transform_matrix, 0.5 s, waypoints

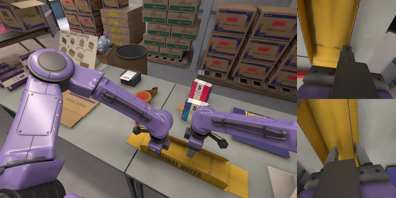R 480 0 63, 1 0 -100, 100 1 1, 52. L 401 130 56, -1 0 -100, -100 -1 1, 2. Base. Head 26 43. Camera 124 37 637, 66 32 -68, 44 -90 0
right matrix: -0.014 1.000 0.007 0.480 1.000 0.014 0.002 0.000 0.002 0.007 -1.000 0.063; gripper: 0.052
left matrix: 0.006 -1.000 -0.005 0.401 -1.000 -0.006 -0.002 0.130 0.002 0.005 -1.000 0.056; gripper: 0.002
base: 0.000 0.000 0.000
head: 0.455 0.743

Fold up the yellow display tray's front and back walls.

right matrix: -0.012 1.000 0.004 0.456 1.000 0.012 0.002 -0.082 0.002 0.004 -1.000 0.100
left matrix: 0.018 -1.000 -0.001 0.403 -1.000 -0.018 0.000 0.130 0.000 0.001 -1.000 0.055; gripper: 0.000
